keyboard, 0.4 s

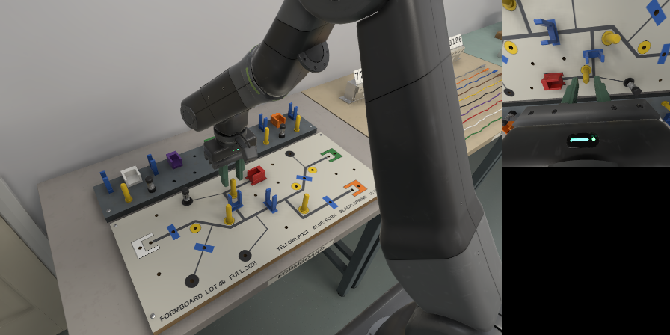R -38 532 522, 0 100 0, -83 0 -55, 30. Base. Camera 591, 1 69 72, 100 -2 0

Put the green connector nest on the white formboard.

> a25 r28 w64 z20
